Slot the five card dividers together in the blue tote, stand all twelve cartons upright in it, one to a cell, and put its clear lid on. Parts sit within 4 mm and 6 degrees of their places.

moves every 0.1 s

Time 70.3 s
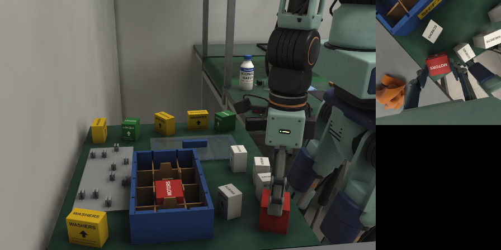C522 R543595398500600500525500597062e560440417

hold
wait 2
R500488500
R499475501
R492464505
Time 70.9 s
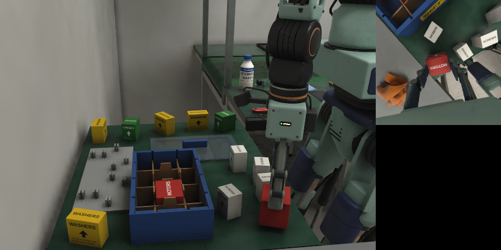C522 R543589398500600500525500597062e562436420

R483461509501498500500
R472466513501495499500
R463475518500492499500
R458485521500491500500
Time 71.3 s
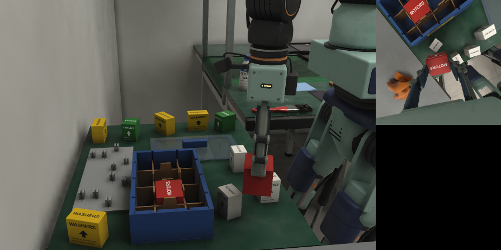C522 R532575403500600500518500598062e562428433

R455491522500490500500
R455497522501489500500
R455500522501490501500e476509519
R455501522500490501500e476511519
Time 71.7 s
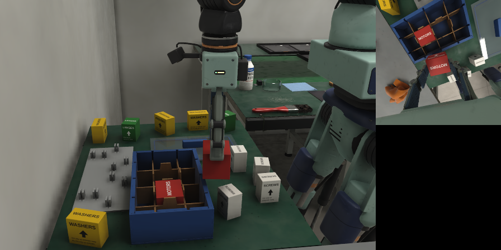C522 R515573411501600501505499600062e552431442

R456501522500490501500e478512518
R458501521500492500500e479513516
R462502519500494501500
R471507513500496501500
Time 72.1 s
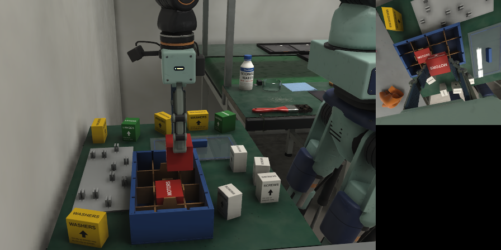C522 R494574421501600501490500600062e543436449

R483511508
R492509504
R497505501
hold
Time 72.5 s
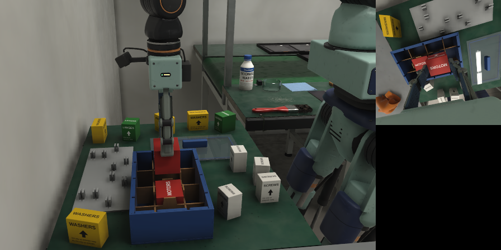C522 R489577423500600501489499599062e539440449

R500501499
hold
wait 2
R500500500
R500502500
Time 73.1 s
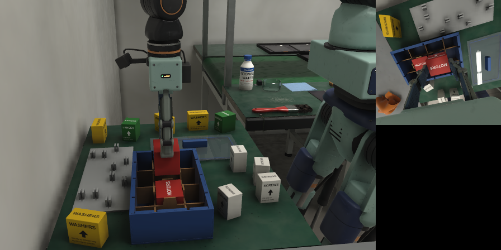C522 R489578423500600501489499599062e539440449

R500503500
R500504500
R500505500
R500506500
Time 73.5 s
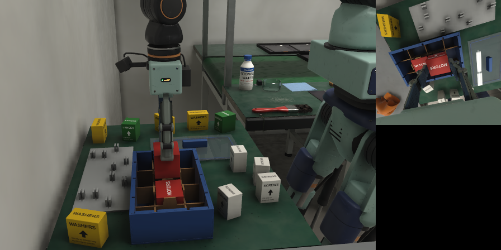C522 R489580423500600501489499599062e538441448

R500506500
R500506500
R500505500
R500505500
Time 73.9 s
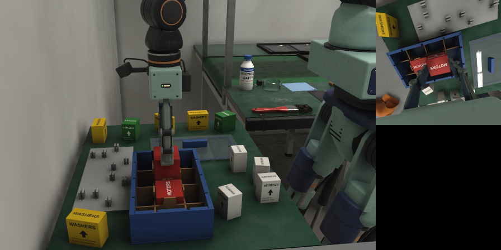C522 R489583423500600501489499599062e537443448

R500505500
R500506500
R500506501
R500505501
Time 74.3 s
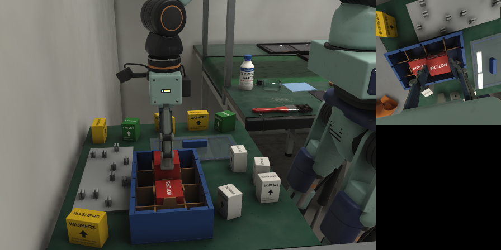C522 R489585423500600501489499599062e536444447

R500505500
R500505500
R500506500
R500506500
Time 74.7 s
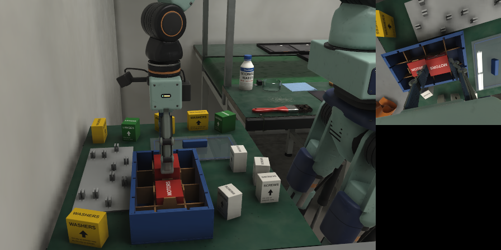C522 R489588423500600501489499599062e535446447

R500505500
R500505500
R500505500
R500506500
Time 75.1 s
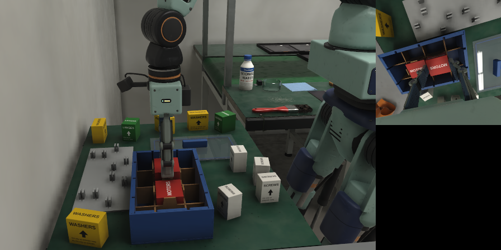C522 R489590423500600501489499599062e533447446

R500505500
hold
hold
R500500500500500500510
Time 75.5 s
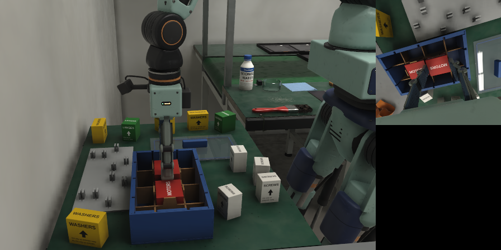C522 R489591423500600501489499599062e533448446

R500500500500500500509
hold
hold
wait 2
R495491507
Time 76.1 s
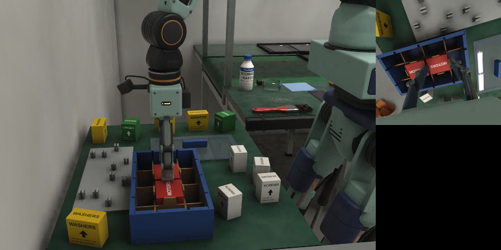C522 R489591423500600501489499599071e533448446

R488484517500500500505
R478486531
R472493541
R468498546500501499500
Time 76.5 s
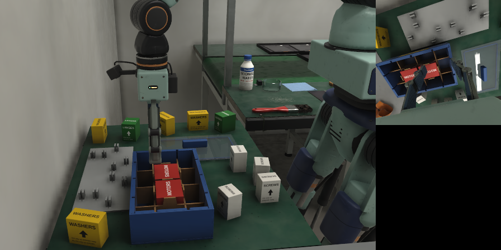C522 R481586435500600501489499599076e531447455

R468499545
R469499546500501500500
R469498546500501501500
R468498546500501501500
